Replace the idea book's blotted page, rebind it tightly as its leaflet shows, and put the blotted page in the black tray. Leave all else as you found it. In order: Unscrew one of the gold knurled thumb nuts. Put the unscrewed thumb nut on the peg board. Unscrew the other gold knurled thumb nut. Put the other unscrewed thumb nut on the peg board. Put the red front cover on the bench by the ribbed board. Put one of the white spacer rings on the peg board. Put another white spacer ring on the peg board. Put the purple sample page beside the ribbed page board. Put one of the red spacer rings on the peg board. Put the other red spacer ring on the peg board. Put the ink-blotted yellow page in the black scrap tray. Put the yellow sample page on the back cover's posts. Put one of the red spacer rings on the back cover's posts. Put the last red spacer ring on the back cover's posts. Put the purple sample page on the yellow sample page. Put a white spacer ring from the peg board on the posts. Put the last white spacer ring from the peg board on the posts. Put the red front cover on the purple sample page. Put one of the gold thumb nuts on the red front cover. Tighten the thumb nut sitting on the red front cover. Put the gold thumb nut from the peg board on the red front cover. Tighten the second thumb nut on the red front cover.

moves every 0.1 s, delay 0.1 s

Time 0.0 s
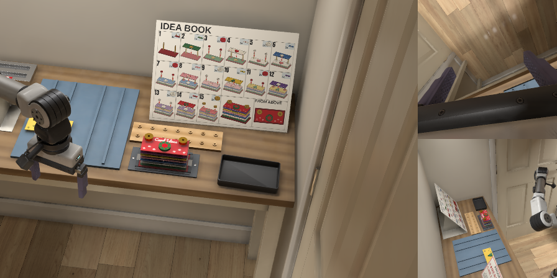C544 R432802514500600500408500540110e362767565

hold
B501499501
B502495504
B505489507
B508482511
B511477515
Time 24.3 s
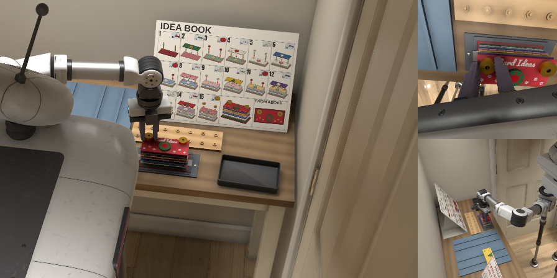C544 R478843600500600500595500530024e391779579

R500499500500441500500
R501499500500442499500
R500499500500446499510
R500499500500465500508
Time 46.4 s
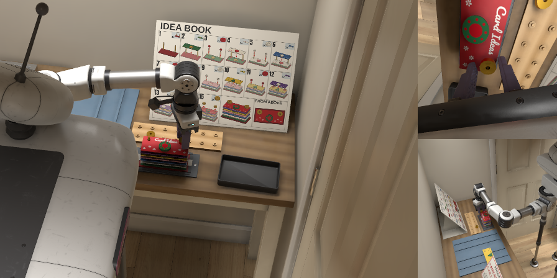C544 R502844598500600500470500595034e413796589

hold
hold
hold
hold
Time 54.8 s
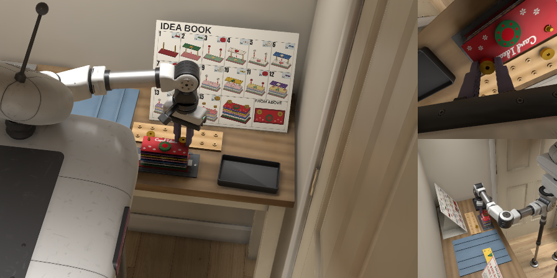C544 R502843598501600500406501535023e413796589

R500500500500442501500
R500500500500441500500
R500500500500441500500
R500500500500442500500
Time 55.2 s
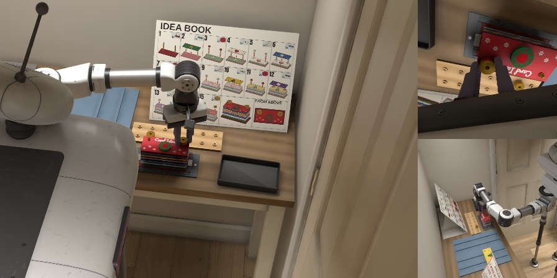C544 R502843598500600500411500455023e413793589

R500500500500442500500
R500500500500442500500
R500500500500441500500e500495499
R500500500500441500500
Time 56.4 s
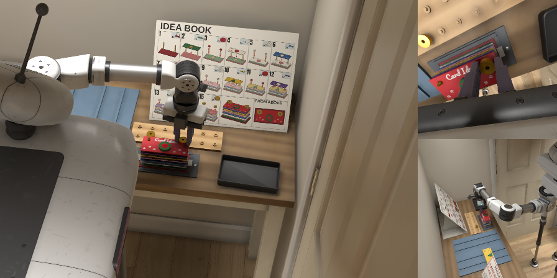C544 R502843598500600500598500480023e413783587

R500499500500442500500
R500499500500442500500
R501499500500442499500
R501499500500442500500e501489497
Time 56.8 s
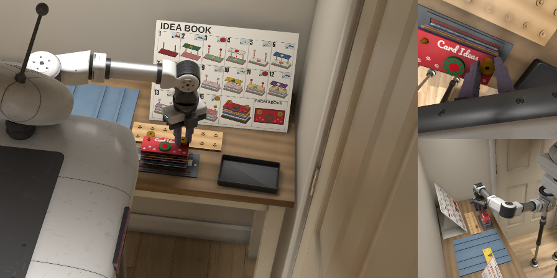C544 R502843598500600500581500558023e413777585

R501499500500445500510
R500499500500464500509
hold
hold
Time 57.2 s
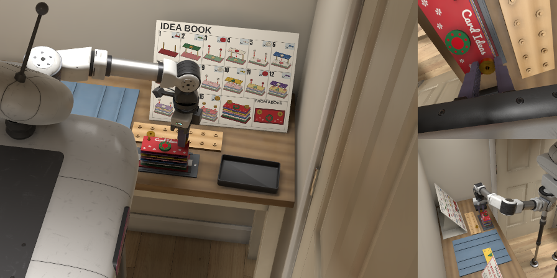C544 R502843598500600500524500597023e414773584

R500500500500500500500
hold
hold
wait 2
R500500500500523500500
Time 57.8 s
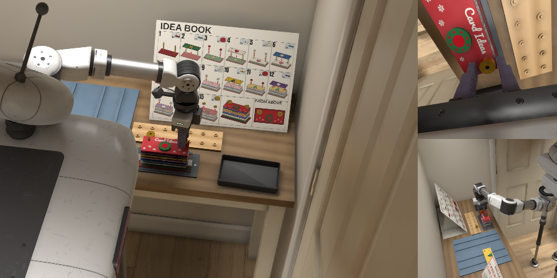C544 R502843598500600500522500598032e414773584

R500500500500546500500
R500501500500557500500
R500501500500558500500
R500500500500558500500
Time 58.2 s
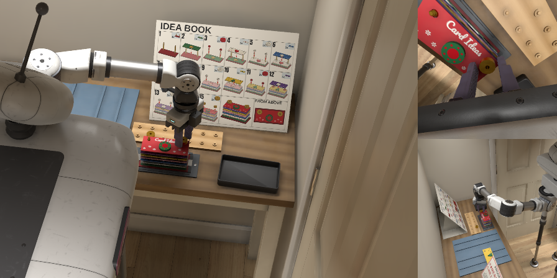C544 R502843598500600500567500575032e414776585

R500500500500558500500
R500500500500558500500
R500500500500558500500
R500500500500558500500e499515503
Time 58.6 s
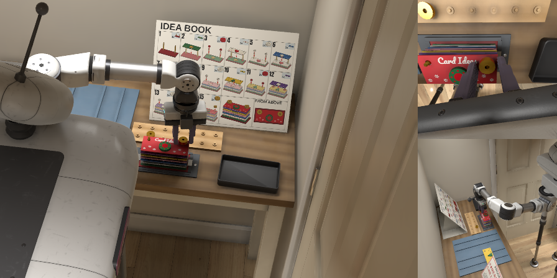C544 R502843598500600500600500502032e413781586

R500500500500558500500
R500501500500559500500
R500500500500559500500
R500500500500558500500
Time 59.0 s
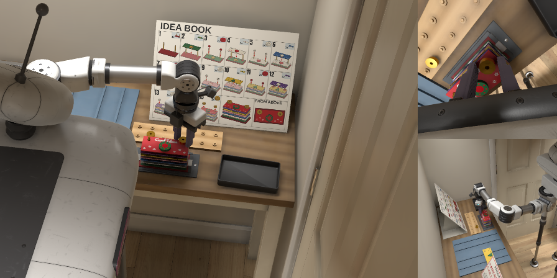C544 R502843598500600500569500428032e413786587

R500500500500558500500
R500500500500558500500
R500501500500558500500
R500501500500558500500
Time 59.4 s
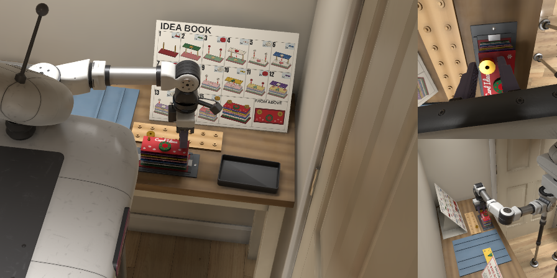C544 R502843598500600500495500400032e413790588

R500500500500559500500
R500500500500559500500
R500500500500558500500
R500500500500558500500
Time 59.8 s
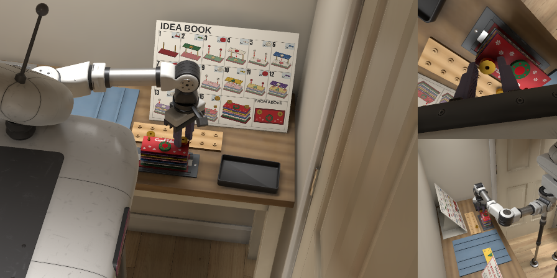C544 R502843598500600500423500436032e413793588

R500500500500558500500
R500500500500558500500
R500500500500558500500
R500500500500558500500e501509501
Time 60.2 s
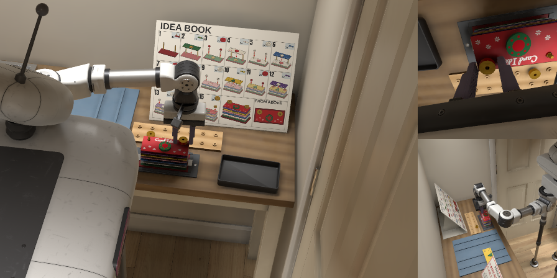C544 R502843598500600500401500513032e413795589

R500500500500558500500
R500500500500559500500
R500500500500555500500
R500500500500536500500
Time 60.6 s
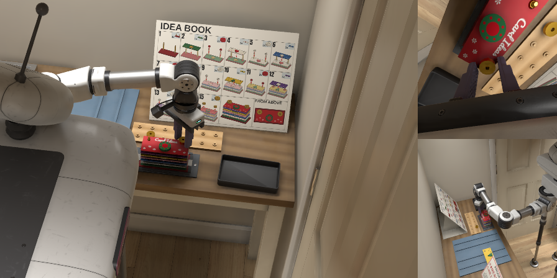C544 R502843598500600500442501582032e413798589

hold
hold
R500500500501500500477
hold
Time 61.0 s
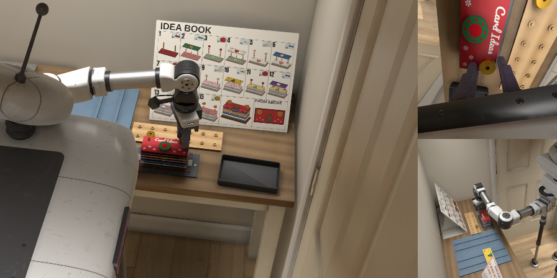C544 R502843598500600500470501596032e414798589

hold
hold
hold
hold
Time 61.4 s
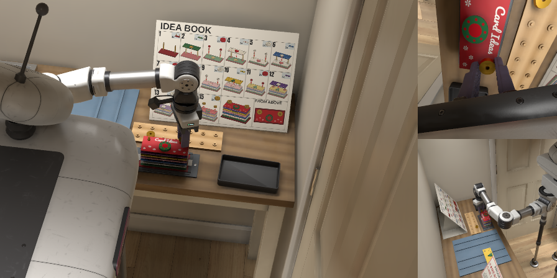C544 R502843598500600500471500596024e414798589

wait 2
R500500500499477500500
R500500500499454500500
R500500500500442500500
R500500499500442500500
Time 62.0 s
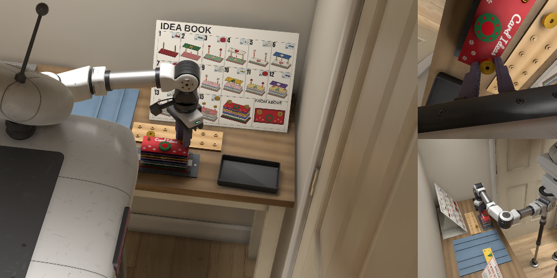C544 R502843598500600500435500576024e413797589

R500500500500442500500e500499500
R500500500499442500500
R500500500500442500500
R500500500500441500500
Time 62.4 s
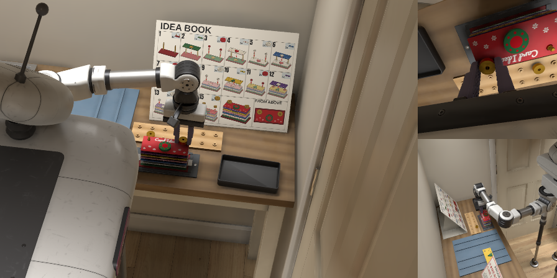C544 R502843598500600500400500505024e413796589

R500500500500441500500
R500500500500442500500
R500500500500442500500
R500500500500442500500
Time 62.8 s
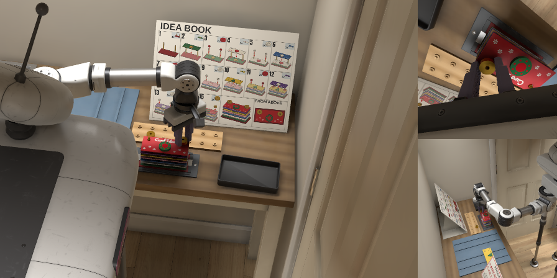C544 R502843598500600500429500430024e413793589

R500500500500442500500
R500500500500442500500e499495499
R500500500500441500500
R500500500500441500500
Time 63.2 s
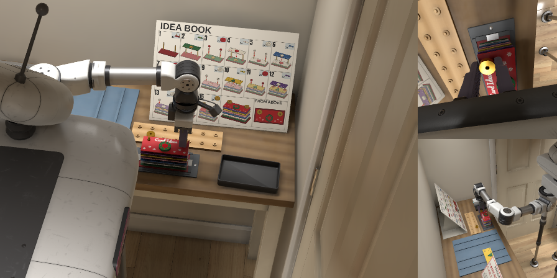C544 R502843598500600500503500400024e413790588

R500499500500442500500
R500499500500442500500
R500499500500442500500
R500499500500441500500e499491498
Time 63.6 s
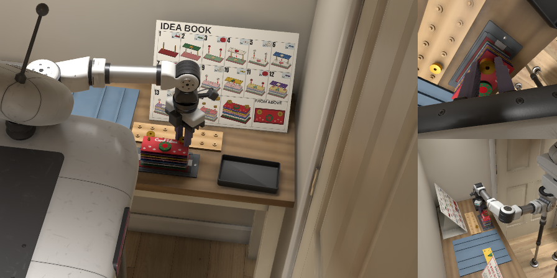C544 R502843598500600500575500434024e413786587

R500499500500441500500
R500499500500442500500
R500499500500442500500
R500499500500442500500
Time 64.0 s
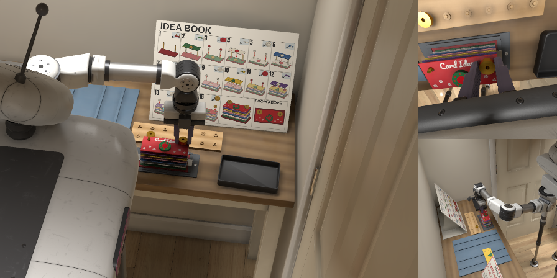C544 R502843598500600500599500510024e413782586

R500499500500442500500e501489497
R501499500500442500500
R501499500500441500500
R500499500500445500510
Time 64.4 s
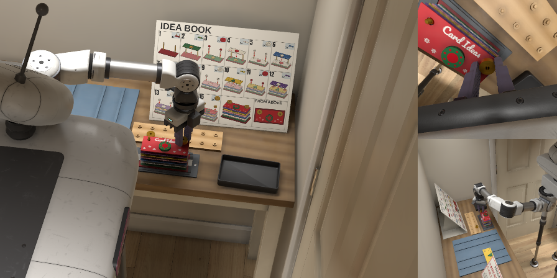C544 R502843598500600500560500580024e413777585

R500499500500464500508
hold
hold
hold
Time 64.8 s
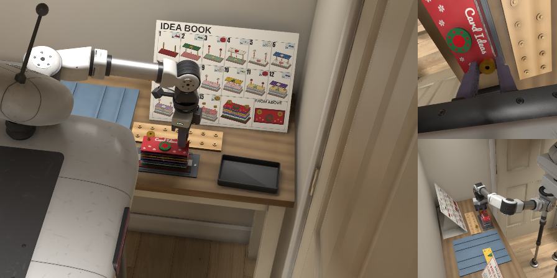C544 R502843598500600500522500598032e414773584

hold
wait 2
R500500500500523500500
R500500500500545500500
R500501500500557500500
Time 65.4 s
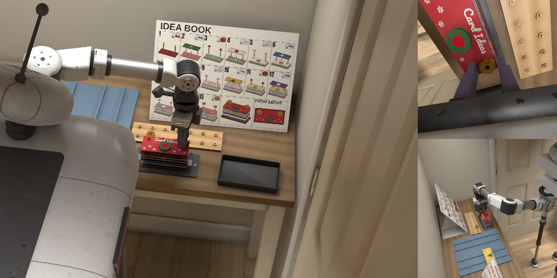C544 R502843598500600500532500595032e414774584

R500501500500558500500e498517505
R500500499500559500500
R500500500500558500500
R500500500500558500500
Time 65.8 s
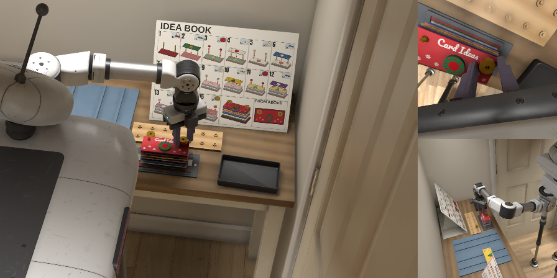C544 R502843598500600500591500542032e413780586

R500500500500558500500
R500500500500558500500
R500501500500558500500
R500501500500559500500
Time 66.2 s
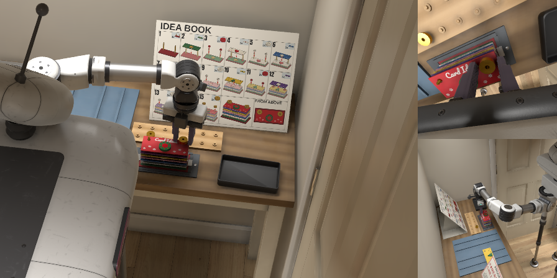C544 R502843598500600500593500462032e413784587

R500500500500559500500
R500500500500558500500
R500500500500558500500
R500500500500558500500
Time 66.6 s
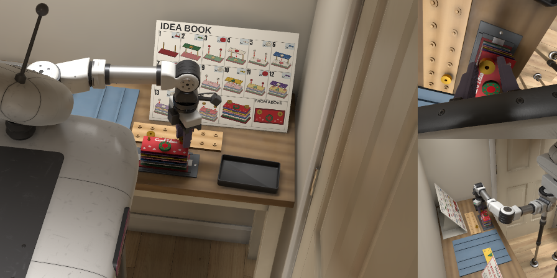C544 R502843598500600500535500406032e413788588

R500500500500558500500
R500500500500558500500
R500500500500558500500e501512502
R500500500500559500500
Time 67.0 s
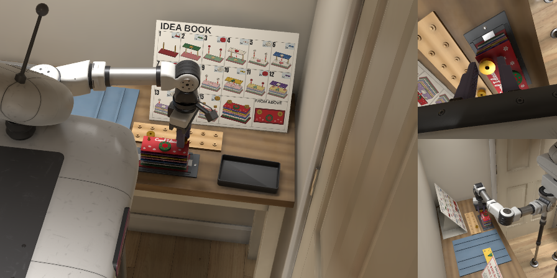C544 R502843598500600500455500411032e413791588

R500501500500559500500
R500500500500558500500
R500500500500558500500
R500500500500558500500
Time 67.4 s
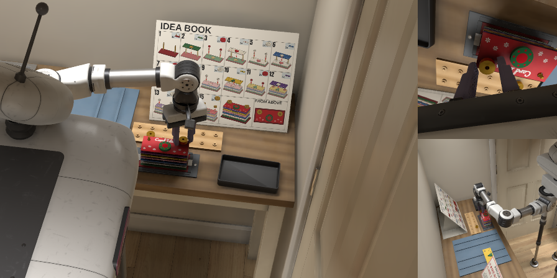C544 R502843598500600500404500472032e413795589

R500500500500558500500
R500500500500558500500
R500500500500558500500
R500500500500559500500
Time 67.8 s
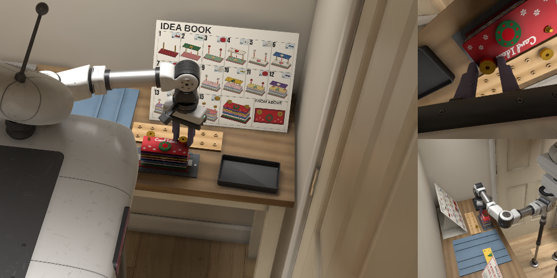C544 R502843598500600500414500551032e413796589

R500500500500555500500
R500500500500536500500
hold
hold
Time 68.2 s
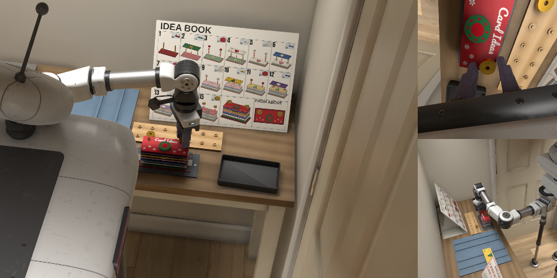C544 R502843598500600500469500595032e414798589

R500500500500500500478
hold
hold
hold
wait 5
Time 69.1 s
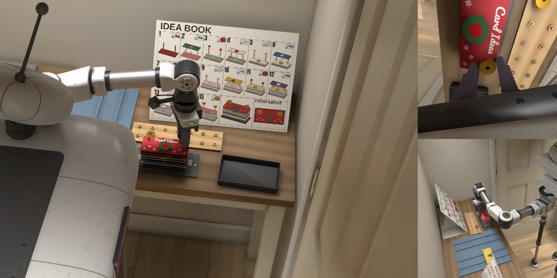C544 R502843598500600500471500596024e414798589

hold
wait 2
R500500500500477500500e499502500
R500500500500454500500
R500500500500442500500
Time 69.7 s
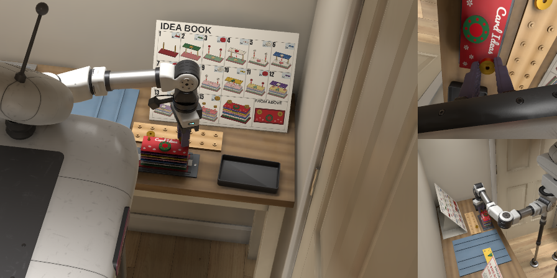C544 R502843598500600500461500592023e414798589

R500500500500442500500
R500500500500442500500
R500500500500442500500
R500500500500442500500
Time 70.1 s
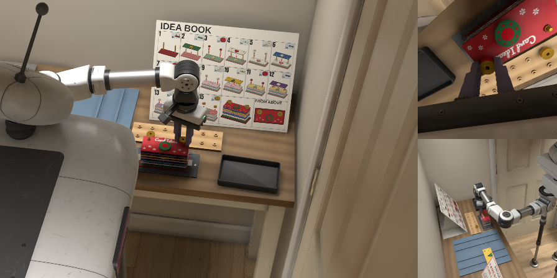C544 R502843598501600500406501535022e413796589

R500500500500441500500e501498500
R500500500500441500500
R500500500500442500500
R500500500500442500500
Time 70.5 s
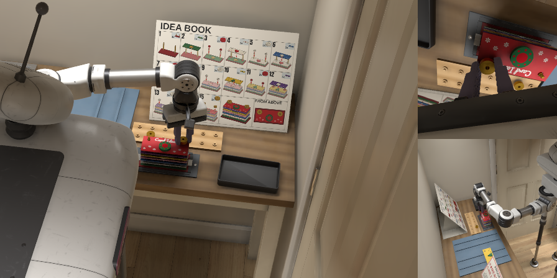C544 R502843598500600500411501454022e413794589

R500500500499442500500
R500500500499441500500
R500500500500441500500
R500500500500442500500
